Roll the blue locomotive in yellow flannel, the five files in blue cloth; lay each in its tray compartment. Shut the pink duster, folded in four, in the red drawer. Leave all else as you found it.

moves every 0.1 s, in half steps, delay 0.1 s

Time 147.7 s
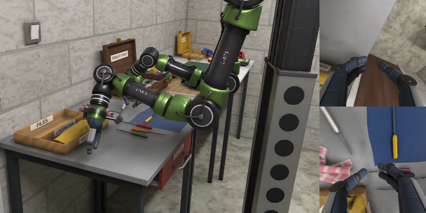C519 R475625616495600502591505459025t500479646i512520647m488520647e578590598 L451628505483599500499500400024t500521645i512480647m488480647e542588495

hold
B500499499
B497494495
B491483488
B485471480
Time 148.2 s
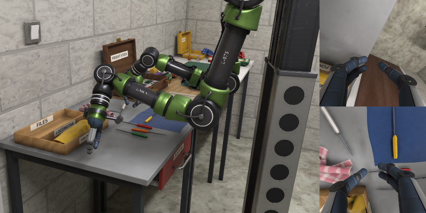C519 R476625617495600502591506458025t500479646i512520647m488520647e579590599 L451628506483599501498500400024t500521645i512480647m488480647e542588496

B479461473
B475453467
B472448463
B470446461
B470447462
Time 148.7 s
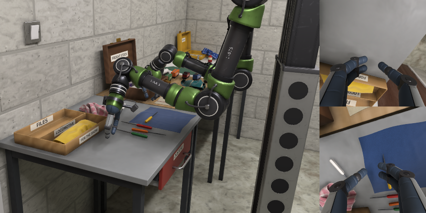C519 R500625649495600502586506449025t500479646i512520647m488520647e600590619 L464627542483598502488500401024t500521645i512480647m488480647e552588521

B473450464
B477456468
B481465474
B486475481
B492486489
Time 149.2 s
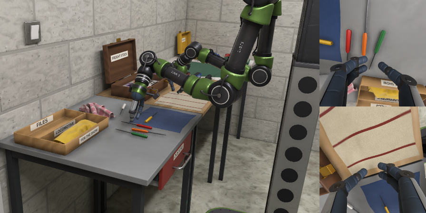C519 R533625683495600503578506438025t500479646i512520647m488520647e628590640 L483627581483598504475499403024t500521645i512480647m488480647e568588549

hold
hold
hold
hold
hold
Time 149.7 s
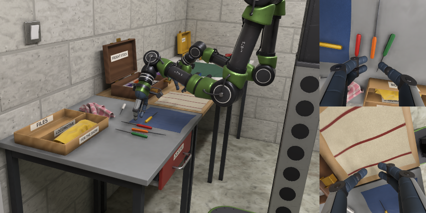C519 R537625686496600503577506437025t500479646i512520647m488520647e632590643 L485628585484599505473500404024t500521645i512480647m488480647e570588553

hold
hold
hold
hold
R472496486500496500500 L500508498500500496500i500501500
